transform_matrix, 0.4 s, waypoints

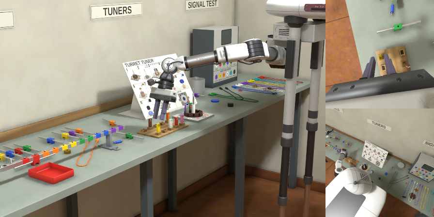R 496 651 89, 0 37 -93, 100 0 0, 26. Base. Camera -793 2336 659, 58 -78 -24, -80 -60 -1
matrix: -0.006 1.000 0.003 0.496 0.930 0.004 0.367 0.651 0.367 0.005 -0.930 0.089; gripper: 0.026
base: 0.000 0.000 0.000

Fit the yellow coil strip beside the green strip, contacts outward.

matrix: -0.003 1.000 0.004 0.497 0.930 0.002 0.367 0.652 0.367 0.005 -0.930 0.062; gripper: 0.020
